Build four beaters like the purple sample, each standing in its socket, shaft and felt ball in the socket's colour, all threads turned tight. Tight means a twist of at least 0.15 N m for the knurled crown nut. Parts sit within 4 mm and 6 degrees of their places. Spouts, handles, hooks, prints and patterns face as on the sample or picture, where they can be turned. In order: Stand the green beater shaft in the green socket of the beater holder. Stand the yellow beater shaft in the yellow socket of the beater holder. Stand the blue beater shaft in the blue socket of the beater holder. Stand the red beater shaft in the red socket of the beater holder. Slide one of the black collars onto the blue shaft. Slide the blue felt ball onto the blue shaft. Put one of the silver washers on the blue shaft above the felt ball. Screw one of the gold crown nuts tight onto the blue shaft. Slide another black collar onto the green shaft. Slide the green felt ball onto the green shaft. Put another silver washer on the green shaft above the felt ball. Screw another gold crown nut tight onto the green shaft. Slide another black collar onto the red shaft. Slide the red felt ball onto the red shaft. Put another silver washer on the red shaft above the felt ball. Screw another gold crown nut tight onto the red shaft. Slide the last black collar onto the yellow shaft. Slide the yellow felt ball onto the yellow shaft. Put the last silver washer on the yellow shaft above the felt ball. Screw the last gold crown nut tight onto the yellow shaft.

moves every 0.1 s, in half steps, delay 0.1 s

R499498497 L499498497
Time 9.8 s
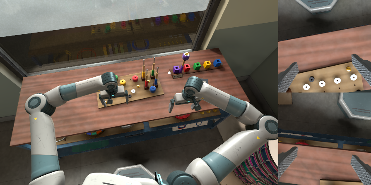C560 R564726351500600500401500485128e634670304 L465733364500600500401500485128e386671332

B500498502
B500492506
B501483512
B502473518
B503464524
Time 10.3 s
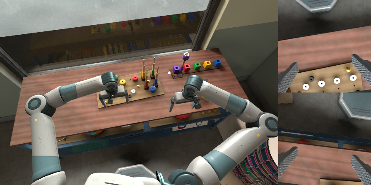C560 R566726355500600500402500482128e637670309 L466733365500600500402500482128e389671330

B503457530
B504451535
B504445539
B505440543
B506436546
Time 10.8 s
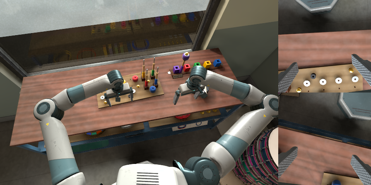C560 R574726371500600500405500470128e650670335 L474733368500600500405500470128e402671324

B506433547
B506431548
B506431549
B507432549
B506434547
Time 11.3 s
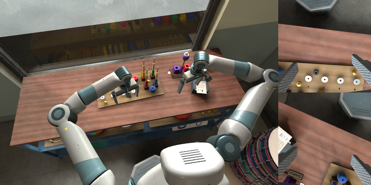C560 R581726394500600500411500454128e662670372 L483733374500600500411500454128e419671317

B505437545
B505441542
B504446538
B504452533
B503460528
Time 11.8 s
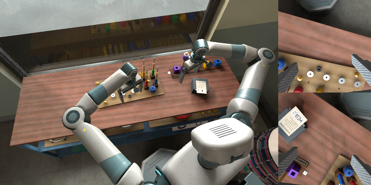C560 R584726414500600500419500441128e667670404 L490733380500600500419500441128e435671315

R498496495 B502468523
B501476517
B501485511
hold
hold
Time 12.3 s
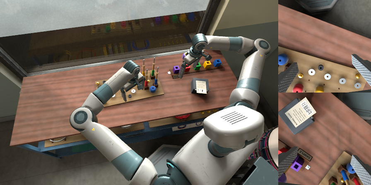C560 R584726421500600500422500437128e668670416 L492733382500600500422500437128e440671314

hold
hold
hold
hold
hold
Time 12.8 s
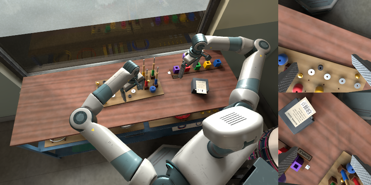C560 R584726421500600500422500437128e668670416 L492733382500600500422500437128e441671314

hold
hold
R482498508 L484498485
R461498523 L469498470
R429496542 L442498451
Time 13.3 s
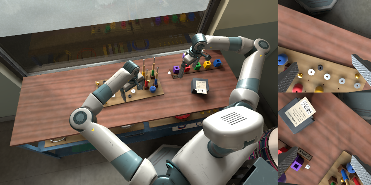C560 R582726423500600500422500437128e666670417 L490733381500600500422500437128e439671313

R402494555500500500460 L423500434
R386490564503500499460 L408500424
R380488568503500499460e380484540 L406498419
R379486570502500501460 L404498418
R380484572502500501466 L406496417
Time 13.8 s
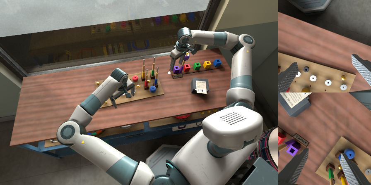C560 R561725435501600499422500437048e645668425 L473733367500600500422500437128e428673295

R380484572 L406498417
R381486570 L404498418
R384492567 L402500417e465504395
R391498561 L406498419e472500400
R412502551 L419498428
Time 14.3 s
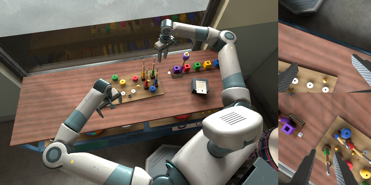C560 R538723449501600499422500437042e619666429 L454733352500600500422500437128e420673274

R435506538 L436500444
R464504524 L462498465
hold
hold
hold
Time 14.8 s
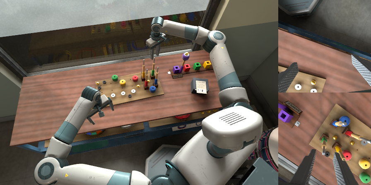C560 R529724455501600500422500437042e610666428 L446733344500600500422500437128e418674264

R501498498 L501498498
hold
hold
hold
R502496494 L502496496
hold
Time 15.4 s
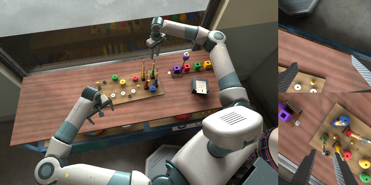C560 R529724455501600500422500437042e610666428 L446733344500600500422500437128e418674264

hold
hold
hold
R503520499
R504544502
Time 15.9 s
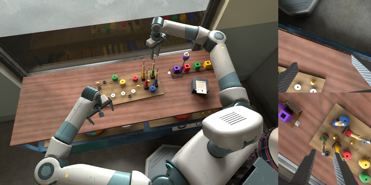C560 R529724454500600500422500437042e610666429 L446733344500600500422500437128e418673264

R506580502
R504604502
R503616499
R501614498
R502594496
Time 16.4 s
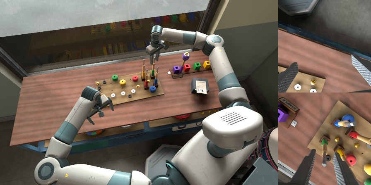C560 R530743455501600500422500437042e611676429 L446733344500600500422500437128e418673264

R503572497e498532499
R503542497
hold
R501504498
R501500498499500502460
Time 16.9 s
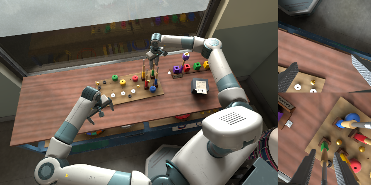C560 R530753455501600500422500437042e611680429 L446733344500600500422500437128e418674264

R501498498499500502460
R501498498500500500466
hold
hold
hold
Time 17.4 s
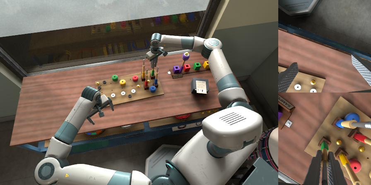C560 R530753455500600500422500437015e611680429 L446733344500600500422500437128e418674264

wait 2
R503474499
R503448499
R506412502499506502500
R511390509500512500500
R534392527500526500500
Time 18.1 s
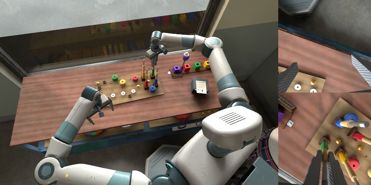C560 R530745455500600500422500438015e612675429 L446733344500600500422500437128e418674264

R558408547502536501500
R583434562500544500500
R600456568500548500500
R611472567500550500500
R618482561500550500500
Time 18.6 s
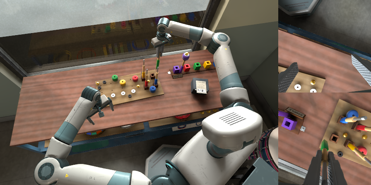C560 R543730465500600500408500460015e622670429 L446733344500600500422500437128e418674264

R623490554501550498500e577498492
R625494549501550498500e578496488
R626498540501550498500
R628502535500550500500
R629504527500550500500
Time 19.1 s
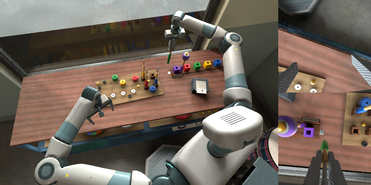C560 R567729476500600500400500493015e639669427 L446733344500600500422500437128e418674264

R632506521500550500500
R632508515501550498500
R634510511501550498500
R632512504501550498500
R632512500500550500500
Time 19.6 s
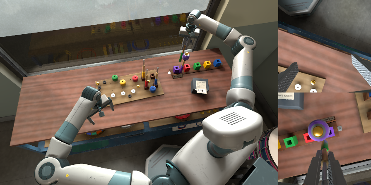C560 R593731480500600500404500528015e657672421 L446733344500600500422500437128e418674264

R632514493500550500500
R631514491500550500500
R624516488500550500500
R614516490500550500500
R590514497500548500500
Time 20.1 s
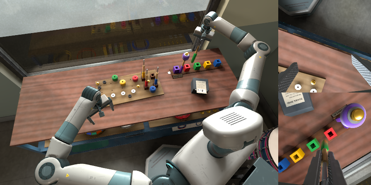C560 R619734479500600500419500559015e674675412 L446733344500600500422500437128e418674264

R564510502501546498500
R535506504501534498500
hold
hold
hold
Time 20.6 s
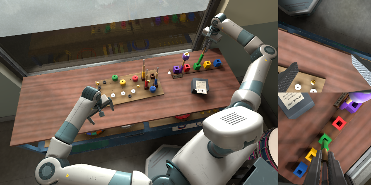C560 R629737480500600500436500577015e678676410 L446733344500600500422500437128e418674264

hold
R499508497
R497520497e495498502
R497526497
R496526498
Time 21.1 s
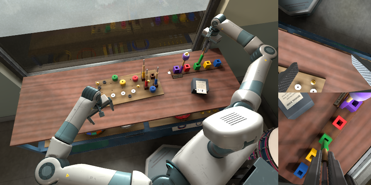C560 R629739480500600500436500577015e678676410 L446733344500600500422500437128e418674264

R499530497499500502500
R499536497
R500548496
R502556496
R500552496
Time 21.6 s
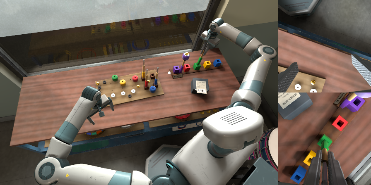C560 R629748480500600500436500577015e678677410 L446733344500600500422500437128e418674264

R501542498
R499528497
R499516497
hold
hold
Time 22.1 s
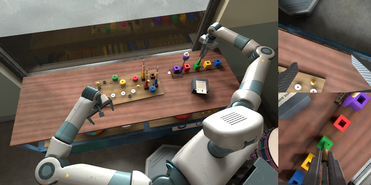C560 R629754480500600500436500577015e678679410 L446733344500600500422500437128e418674264

hold
R501498498500500500525
hold
hold
R500498496
hold
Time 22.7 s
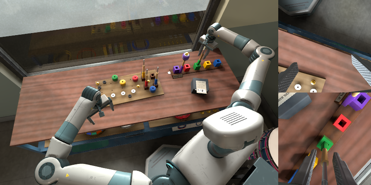C560 R629754480500600500436500577040e678679410 L446733344500600500422500437128e418674264

hold
hold
hold
R486480486
R471462475
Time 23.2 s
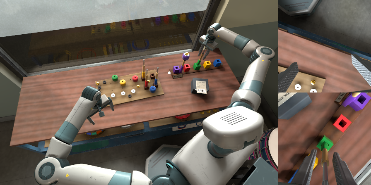C560 R629755480500600500436500577040e678679410 L446733344500600500422500437128e418674264

R445434465
R429412458500498500503
R411398459
R403394463500500500500
R395396466e443468533
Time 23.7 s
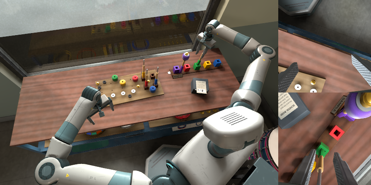C560 R617741474500600500436500577043e675676412 L446733344500600500422500437128e418674264

R390400468e430462539
R384406468e421460541
R379412468e412460542
R375420469
R371428467
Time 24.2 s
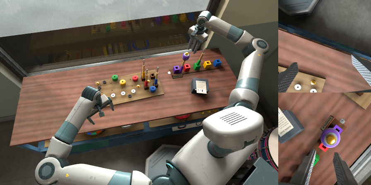C560 R595722468500600500436500577043e661668419 L446733344500600500422500437128e418674264

R366438467
R362448468
R358460466
R356472466
R354486467e373476520
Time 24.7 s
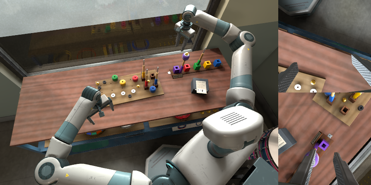C560 R568711462500600500436500577043e640663426 L446733344500600500422500437128e418674264

R354498467
R356512467
R356522466
R358534466
R362542468
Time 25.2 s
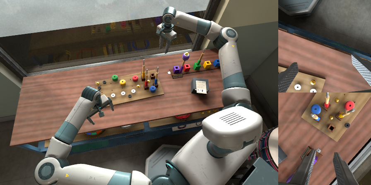C560 R539713456500600500436501577043e615661428 L446733344500600500422500437128e418674264

R368548468
R378550470
R400544475
R424532480
R456520486
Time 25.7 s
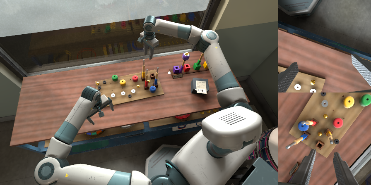C560 R514722451500600499436501577043e594664426 L445733344500600500422500437128e418674264

hold
hold
hold
hold
hold
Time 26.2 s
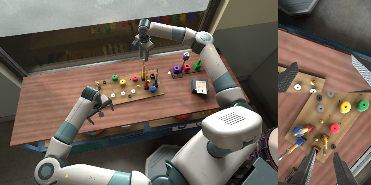C560 R510724450500600500436500577043e592665426 L446733344500600500422500437128e418674264

hold
L503498499
hold
R504498500
hold
R503498499
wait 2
R503520499
R503544499
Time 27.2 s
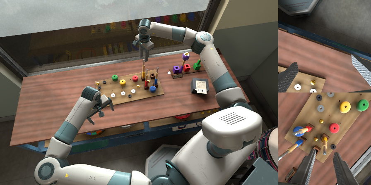C560 R510724450500600500436500577043e592665426 L446733344500600500422500437128e418674264

R504580500
R503604499
R503616499
R503614499
R503594499
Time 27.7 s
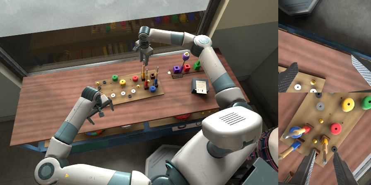C560 R510741450500600500436500577043e593675427 L446733344500600500422500437128e418674264

R501570498
R501542498
hold
hold
R503500497500500500460
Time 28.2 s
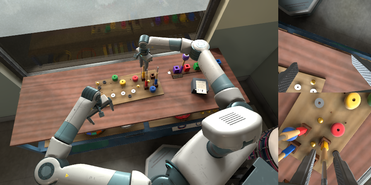C560 R510753450500600500436500577043e592681427 L446733344500600500422500437128e418674264

R503498499500500500460
R503498499500500500466
hold
hold
hold
R501474498
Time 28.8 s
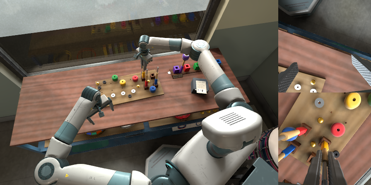C560 R510753450500600500436500577015e593681427 L446733344500600500422500437128e418674264

R503448497e494470498 Le500502504
R509416495
R523398492
R557404487
R594420482
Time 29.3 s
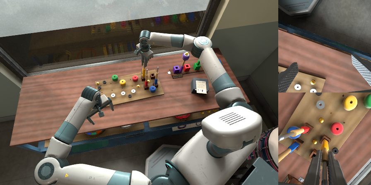C560 R513739449500600500436500577015e596673427 L446733344500600500422500437128e418674264

R622442481
R638458480
R643468482498498499500
R645474488
R646480492
